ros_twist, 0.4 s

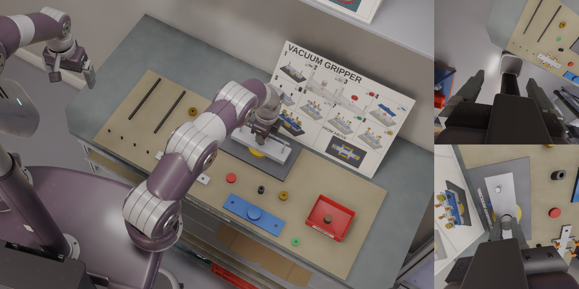R 515 -380 89, -1 0 -100, -97 25 1, 23. L 397 142 370, 0 0 -100, 0 -100 0, 94. Base. Camera -349 -407 1627, 46 9 -88, 25 -97 3

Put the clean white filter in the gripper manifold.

right_twist: {linear: {x: -0.002, y: 0.002, z: -0.011}, angular: {x: 0.00, y: 0.00, z: 0.00}}
right_gripper: {position: 0.019}
left_twist: {linear: {x: -0.002, y: 0.001, z: 0.000}, angular: {x: 0.00, y: 0.00, z: 0.00}}
left_gripper: {position: 0.094}
cmd_vel: {linear: {x: 0.000, y: 0.000}, angular: {z: 0.000}}
